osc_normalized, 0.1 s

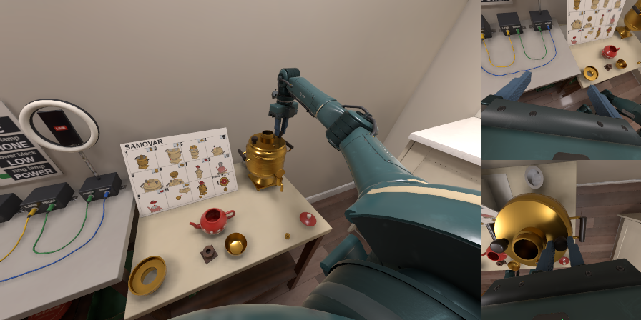R 536 -533 268, 0 0 -100, -4 -100 0, 25. L 388 353 316, 53 -48 -69, -67 -74 0, 110. Base. Camera 102 -47 571, 68 -44 -58, -55 -84 0

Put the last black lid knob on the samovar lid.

[0.001, -0.002, -0.001, -0.001, 0.001, -0.343, 0.65, 0.000, 0.000, 0.000, 0.000, 0.000, 0.000, -1.00, 0.000, 0.000, 0.000]
